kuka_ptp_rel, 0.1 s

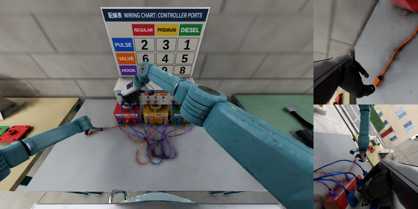R joints 82 -18 -75 22 103 -61 -73, 548 151 245, 17 8 -98, -17 99 5, 2, tips 20 35 124, 17 60 126, 7 45 63. L joints 42 52 -68 82 14 -66 63, 478 467 43, -16 40 -90, -93 -37 0, 13, tips 15 -27 124, 16 -66 125, 6 -43 74. Torso joints 406. Base. Head 0 46. Camera 118 0 664, 70 0 -72, 0 -100 0

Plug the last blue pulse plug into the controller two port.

R: PTP_REL {A1 0.42, A2 0.32, A3 -1.33, A4 0.67, A5 1.27, A6 0.41, A7 0.40}
R: GRIP(3.0)
L: PTP_REL {A1 -0.41, A2 -0.87, A3 -0.23, A4 -1.59, A5 -0.66, A6 1.01, A7 0.50}
L: GRIP(7.8)
L: SET_thumb({thumb_x 0.0, thumb_y -6.1, thumb_z -1.1})
L: SET_index({index_x 0.1, index_y 6.1, index_z -1.7})
L: SET_middle({middle_x 0.0, middle_y 0.0, middle_z -2.1})
SET_torso({t1 -1.0})
